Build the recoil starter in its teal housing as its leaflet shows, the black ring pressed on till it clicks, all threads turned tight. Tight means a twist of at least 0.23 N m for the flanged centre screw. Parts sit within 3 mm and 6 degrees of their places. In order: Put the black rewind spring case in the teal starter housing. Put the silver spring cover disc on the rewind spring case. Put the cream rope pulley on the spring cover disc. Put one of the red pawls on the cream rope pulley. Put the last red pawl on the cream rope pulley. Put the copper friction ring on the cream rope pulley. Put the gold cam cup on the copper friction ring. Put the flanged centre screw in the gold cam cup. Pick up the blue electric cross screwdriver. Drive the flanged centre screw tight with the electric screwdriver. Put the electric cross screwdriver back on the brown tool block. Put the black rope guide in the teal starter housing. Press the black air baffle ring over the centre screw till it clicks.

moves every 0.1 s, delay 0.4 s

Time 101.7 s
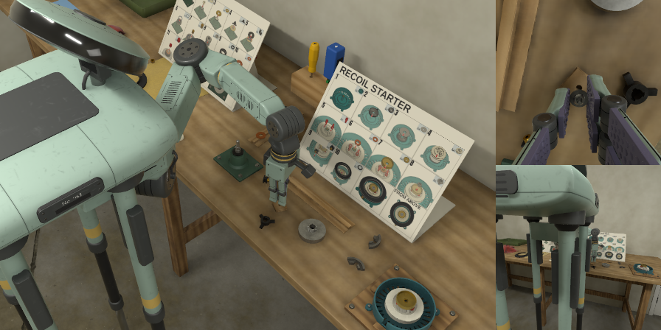C545 R526776494500600500448500414016e469721564

R535487459
R536494457
R537499457
R537500457
R537501456
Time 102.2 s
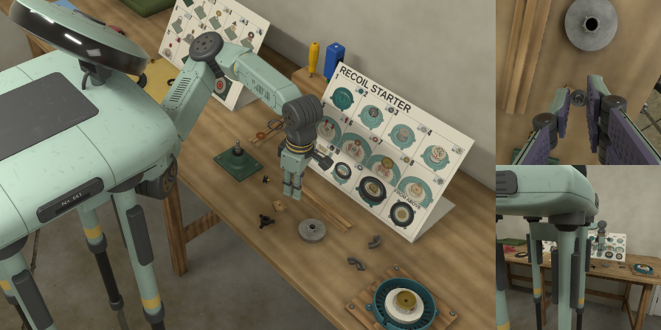C545 R536760483499600500448500414016e484711555

R537501456
R537501457
R537501457
R538501456
R537501457
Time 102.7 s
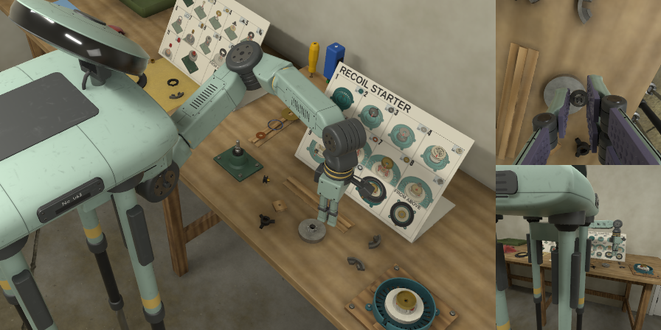C545 R555758460499600500448499414016e507706535

R537502457
R537504457
R536510459
R532515463
R524519473
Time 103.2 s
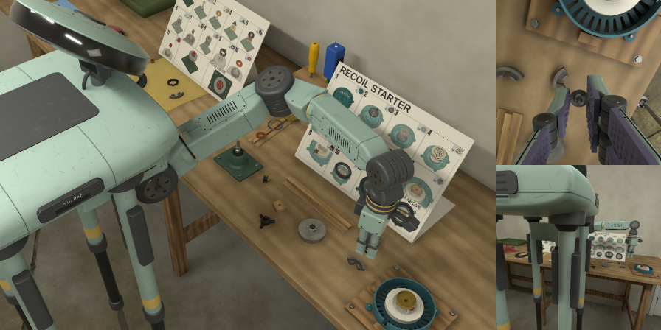C545 R574758436499600500448499414016e524707510

R514520485
R506516496
R502511499
R501506501
R500504501
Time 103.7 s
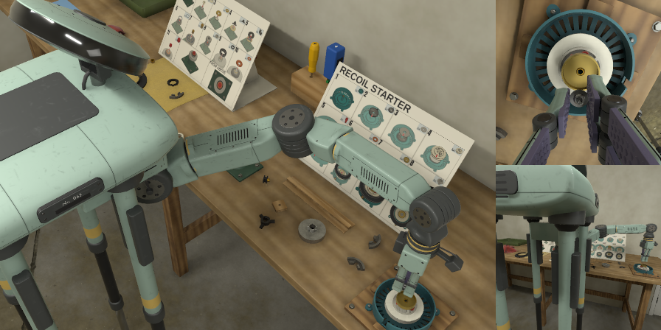C545 R591763416498600500448499414016e532714483

R500503500
hold
hold
hold
hold
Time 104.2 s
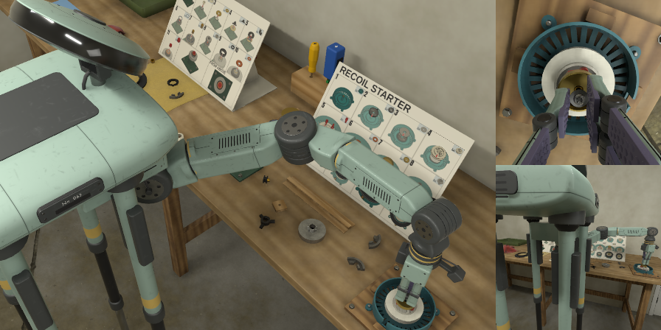C545 R592768415500600500448500414016e533716482

R501502501
R501503501
R501503500
R500502500
hold
R500501500
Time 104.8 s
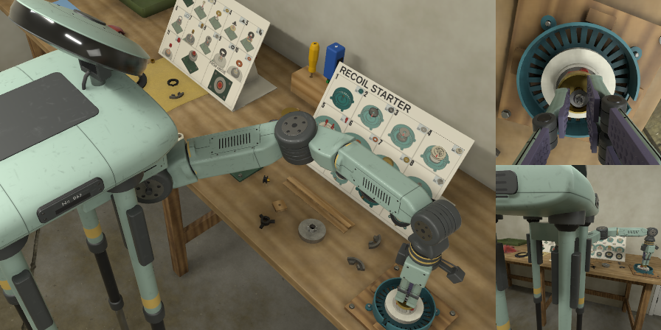C545 R592769415500600500448500414016e533716482

R500501500
hold
hold
R500500500500500500507
hold
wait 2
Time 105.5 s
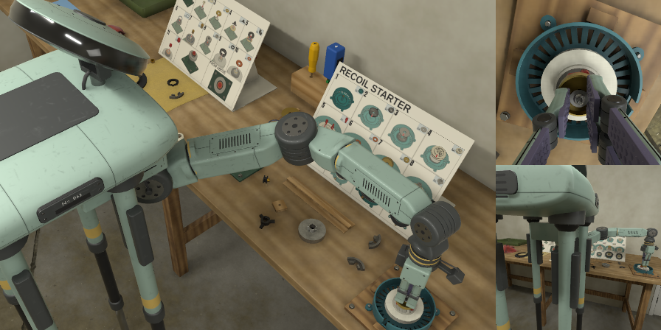C545 R593770415500600500448500414016e533717483

R500495500
R500486500
R500478500
R500476500
R500482500
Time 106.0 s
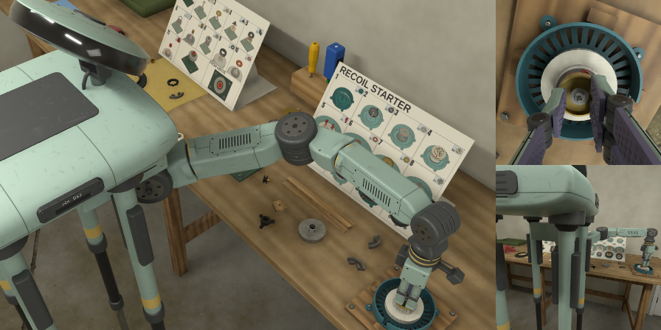C545 R593770415500600500448500414023e533717483

R500491499
hold
hold
hold
R498495509500500500539
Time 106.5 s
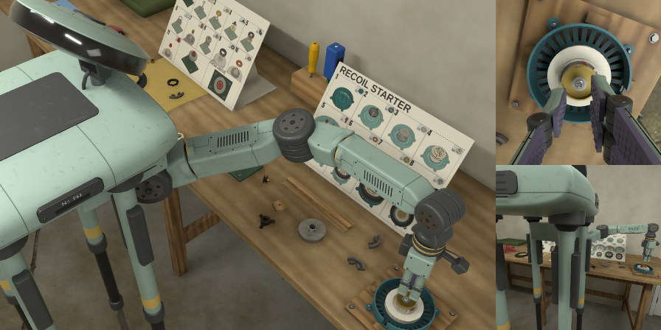C545 R593761415500600500448500414023e532713481

R496489519
R493481531500499500500
R491475539
R489471544500499500500
R489470546500499500500
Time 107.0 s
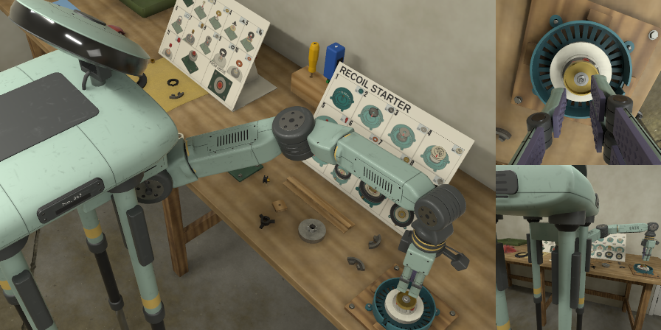C545 R592759417500600500448500414025e532712482

R489470547
R489471546500499501500
R488471547501498501500
R488471546
R489470547500499501500
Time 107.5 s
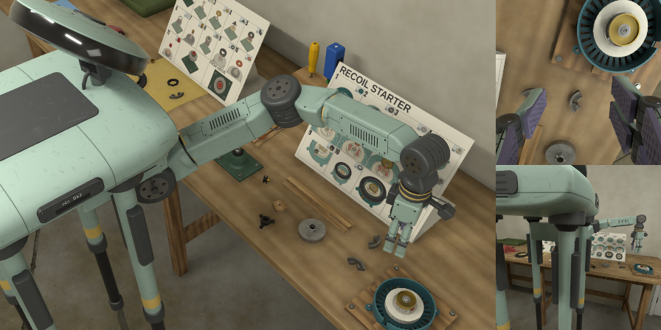C545 R587745439501600500450500413062e526704500

R489470547500499501500
R489472546
R489473547500499500500
R489474549
R488476549500499499500
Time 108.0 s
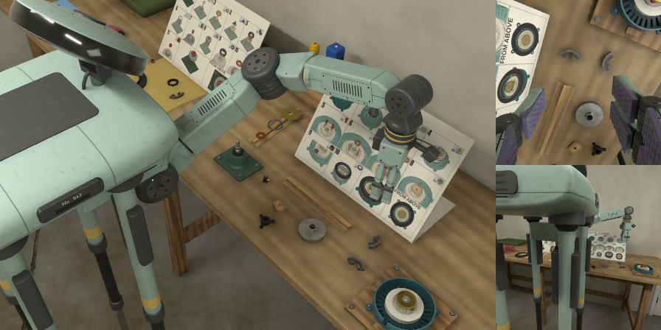C545 R581730464500600500452500412062e515697517

R489479549499498497500e476498524
R489481550498498495500
R488484552499499494500
R488486553500499494500
R488489553500499495500
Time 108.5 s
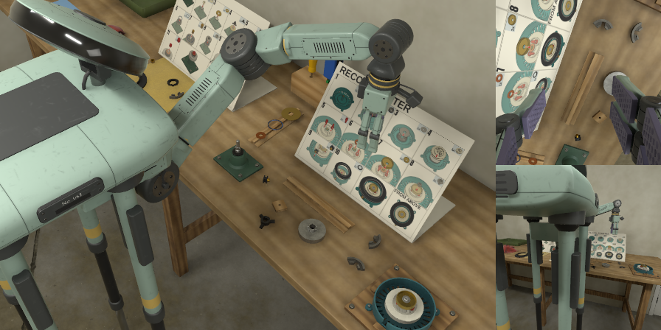C545 R575716489502600499453500411062e503692529

R488492554500499496500
R488494553501499498500
R487495554502498499500
R487498554503498499500
R487500555
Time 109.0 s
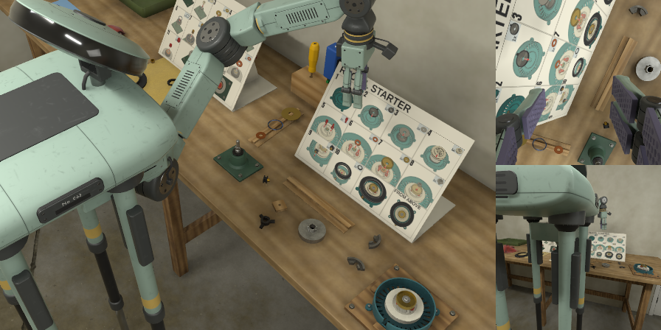C545 R569708517513599497456503410062e488693542

R487500554502499500500
R487500554503498501500
R487500555
R487500554503499500500
R487501552503499500500
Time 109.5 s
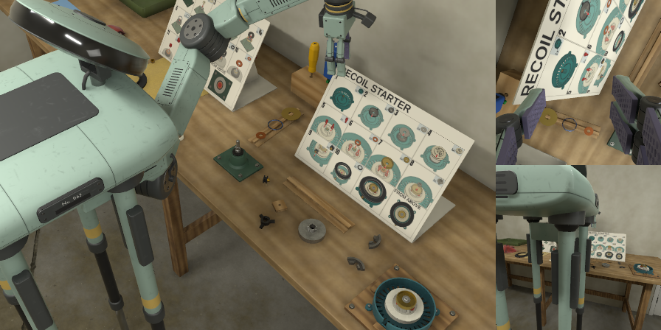C545 R562706546515599500458506410062e477694549

R488500550503498501500
R491500538
R494500526
R497500514
hold
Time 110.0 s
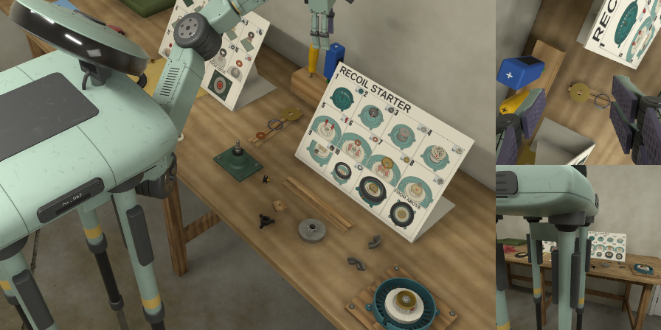C545 R555707575514599504460509409062e473695552

R501500500
R501500500501500500500
hold
B509500500
B525500501
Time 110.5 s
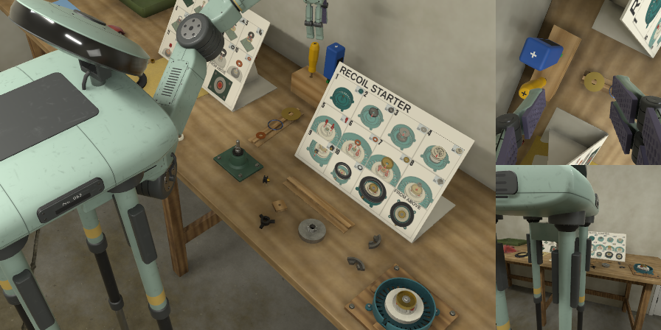C545 R553707585514599505461510409062e475695551

B539499502
B545499502
B542499502
B530500501
hold
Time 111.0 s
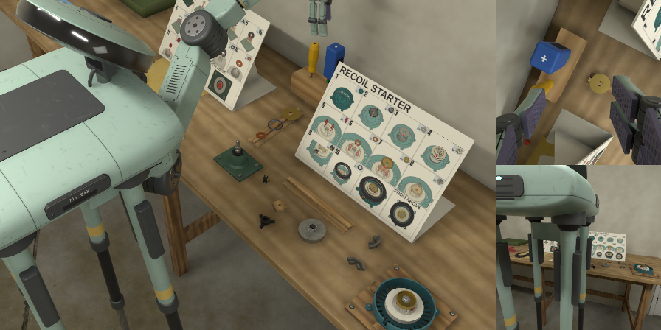C545 R557706589514599506461511409062e478695554

hold
hold
hold
hold
hold
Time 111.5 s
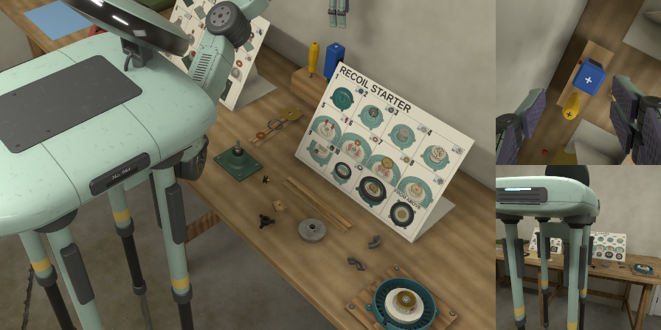C545 R569707600513599505461510408062e491695566

hold
hold
R500500500
hold
R500500500
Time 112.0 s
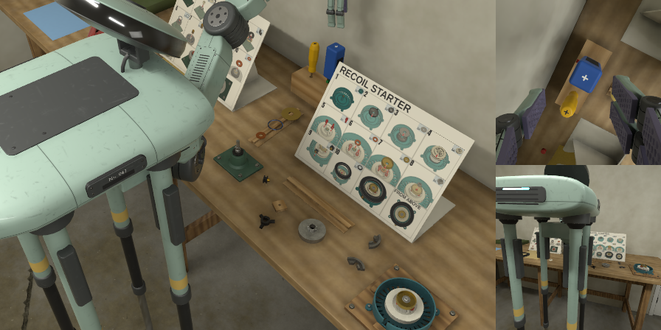C545 R568706599514599506461511408062e491695565

R500505500499500502500
R501512500498500505500
R501523500497500508500
R500532500496500510500e510506500
R499533500496500508500e503505502
R500525499
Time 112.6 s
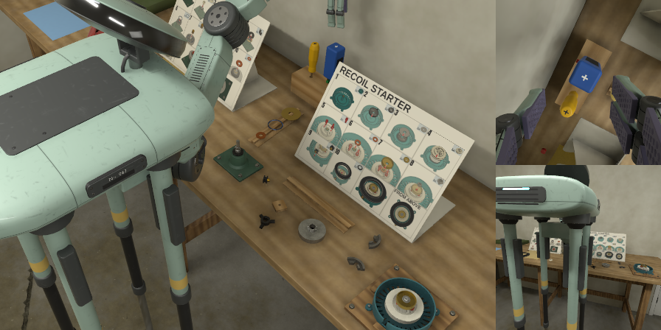C545 R568707599513599505461510408062e491695565

R500516499
R500507500
hold
hold
hold
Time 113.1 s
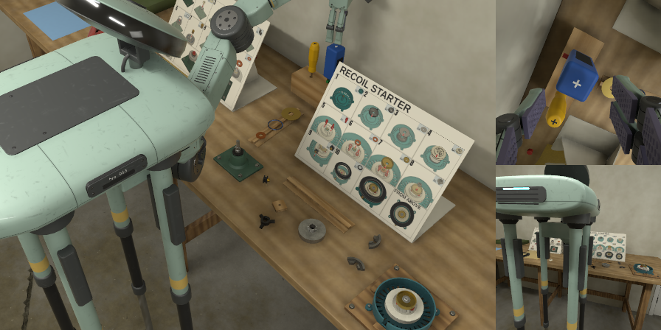C545 R568721599500600500460500408062e494699566

hold
hold
R501499500
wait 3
R499504501500513500500
R500507501500526500500
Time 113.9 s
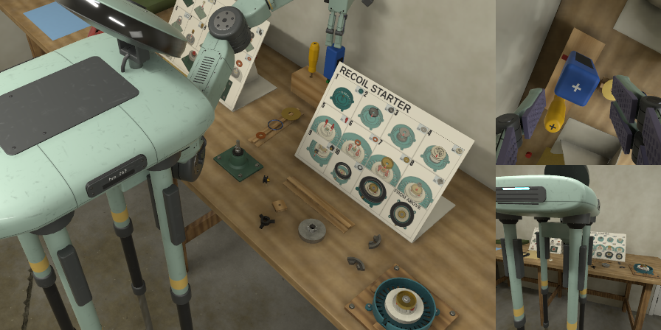C545 R569723599500600500460500408062e493700567

R500509501500531500500
R500509500500529500500
R500512500500518500500
R500515500500506500500
R500521501500501500500
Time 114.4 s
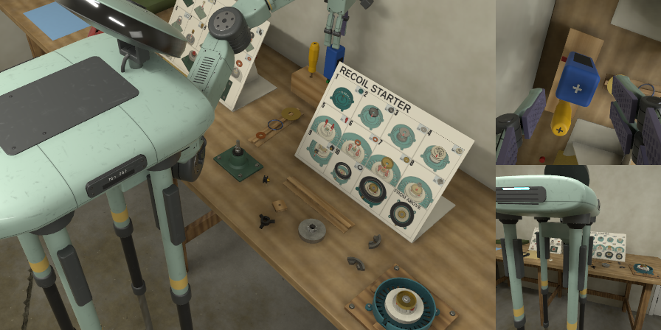C545 R569724599500600500444500417062e493701568

R500526501
R500528500
R500527500
R500523500
R499518500500500500466
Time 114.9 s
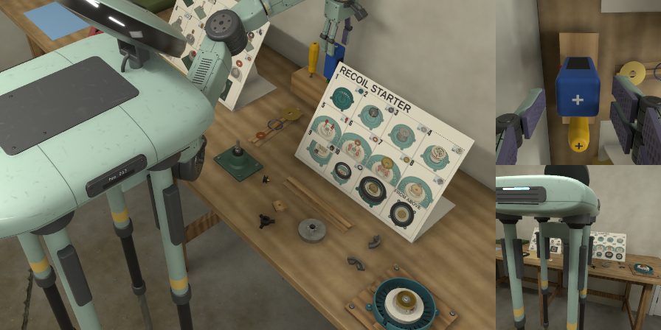C545 R569732599500600500423500436062e490705571

R500510500
R500503500
hold
hold
hold
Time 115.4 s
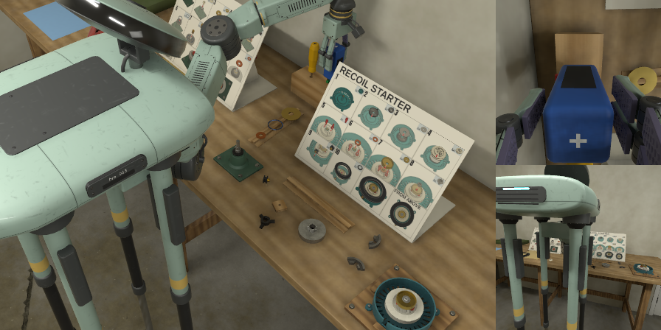C545 R569745599500600500423500436060e486711574

hold
hold
hold
hold
R500496500
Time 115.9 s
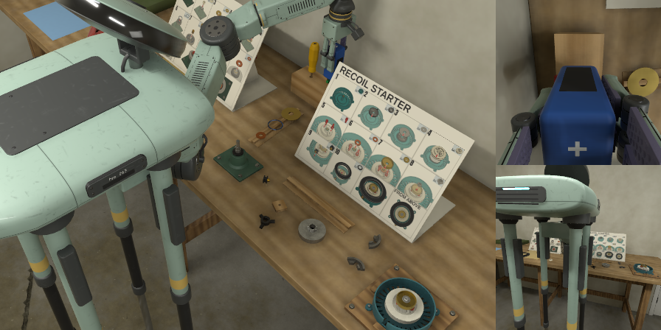C545 R569746599500600500423500436042e486711575

R500491500
R500484499
R500478499
R500472500
R500470500
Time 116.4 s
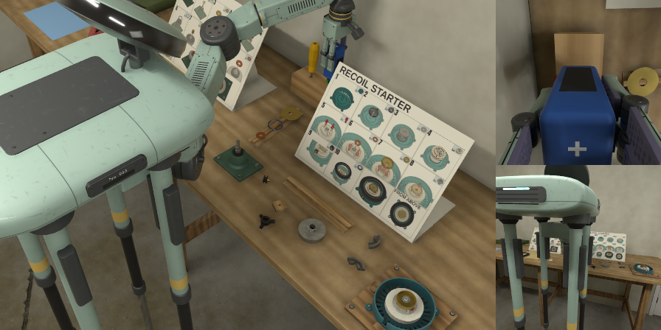C545 R569745600500600500423500436042e486711575

R500469500
R500471499
R497472496
R492474489
R481476476
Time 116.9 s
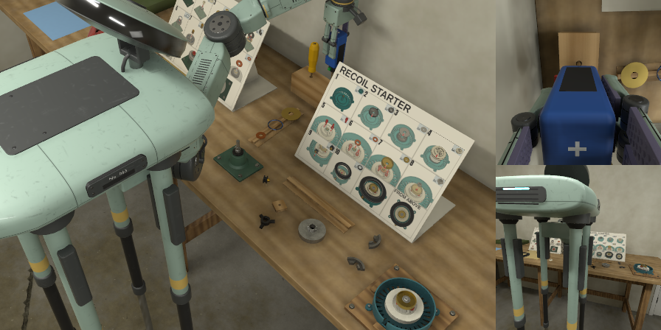C545 R569732599500600500423500436042e489706571

R471481463
R464487455
R462493451
R465497448
R471499446
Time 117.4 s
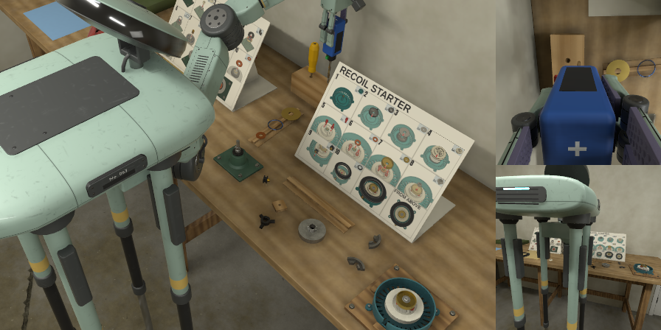C545 R562718590500600501423501436042e483697569

R479499442
R488499440
R497499438
R504499438
R510499438e526492493
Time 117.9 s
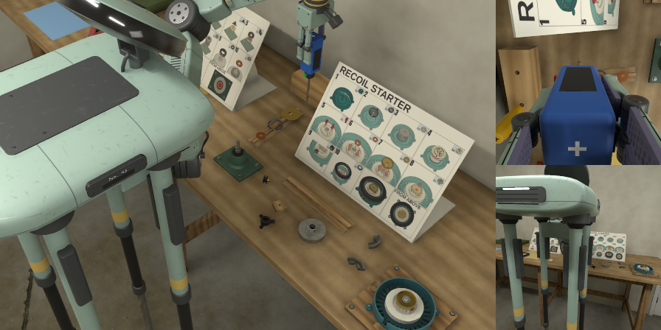C545 R546717565501600501423501436042e466695571

R515499439e535495493
R519500441e544500493
R522499441e550501489
R523499441e554504486
R524499441e552500480
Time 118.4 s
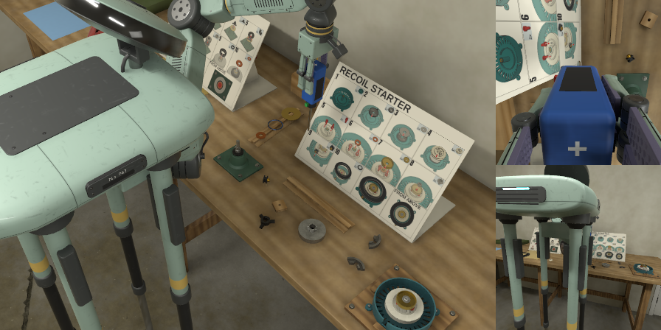C545 R546717533500600501423500436042e469690567

R523499442e552502476
R523499442e550501471
R523500443e550505468
R523499443e545501463
R523499442e538497458
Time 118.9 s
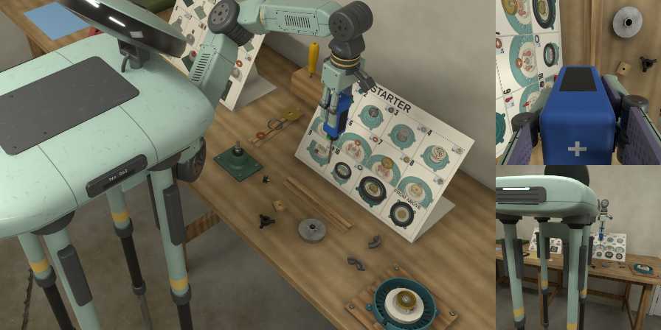C545 R558717502500600501423500436042e494690560

R523499442e539503455
R523499441e538506452
R524500443
R523500442
R523500442
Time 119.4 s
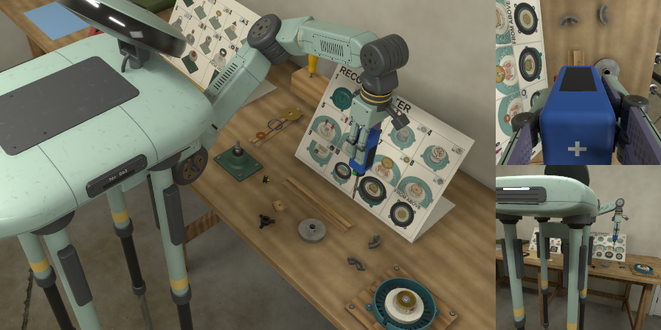C545 R570717472499600501423500436042e519690541

R524502442
R523506443
R522512445
R521517449
R515521464
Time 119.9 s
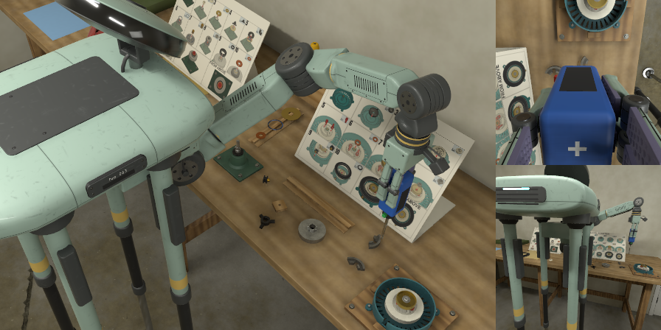C545 R582717441499600501423500436042e535691512

R508522481
R504516493
R502510498
R501504500
R500502501
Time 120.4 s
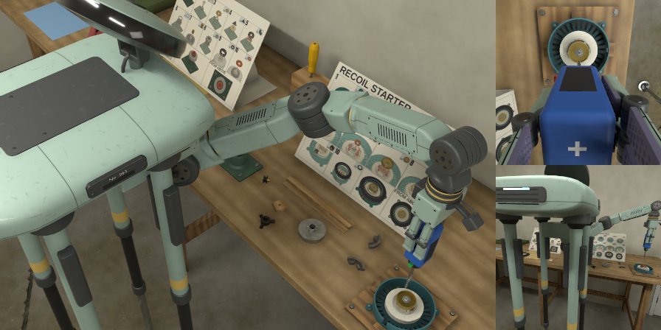C545 R591725416499600501423500436042e540696483

R500501501
hold
hold
hold
R500500500
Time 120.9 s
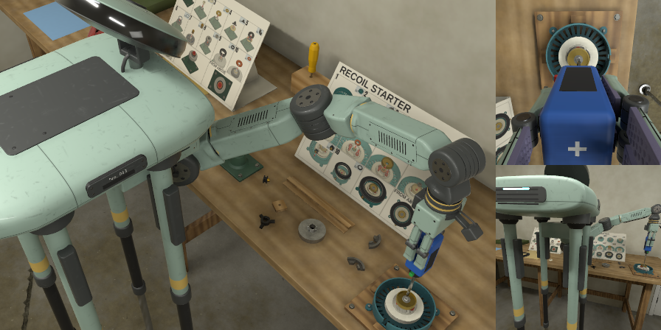C545 R592730415500600500423500436042e542699484

R501502500
R501504500
R500505501
R500505501
R500504500
R500505500
hold
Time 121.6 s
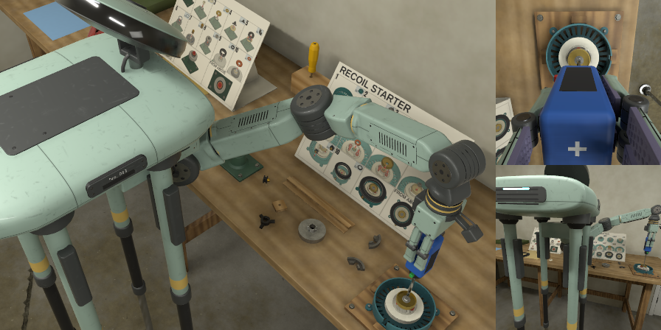C545 R592731415500600500423500436042e542699484

hold
hold
hold
hold
hold
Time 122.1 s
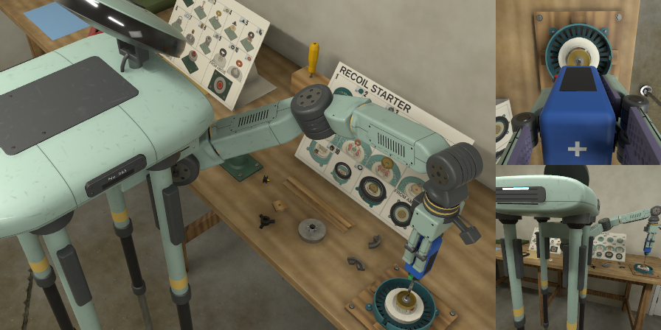C545 R592732415501600500423500436042e542700485

hold
hold
hold
hold
R500505500
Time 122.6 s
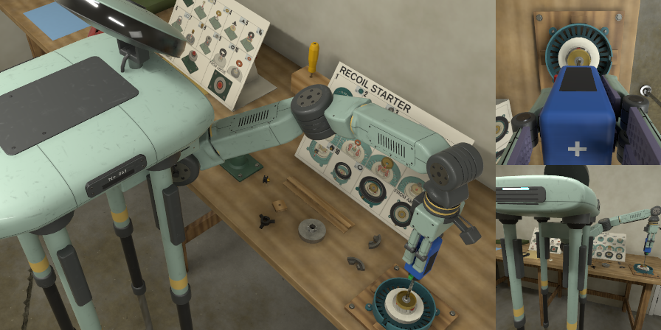C545 R592732415500600500423500436042e542700485

hold
hold
hold
R501504500
hold
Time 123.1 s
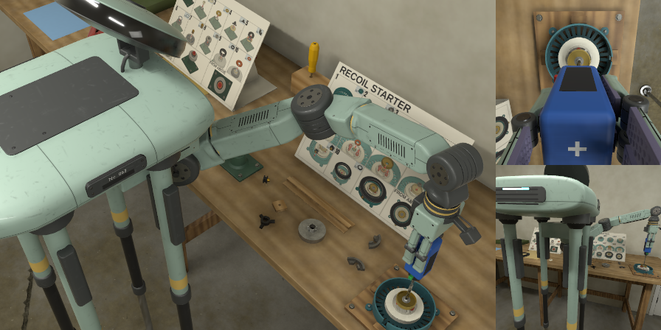C545 R592733415500600500423500436042e542700485

hold
R500505500
hold
hold
hold
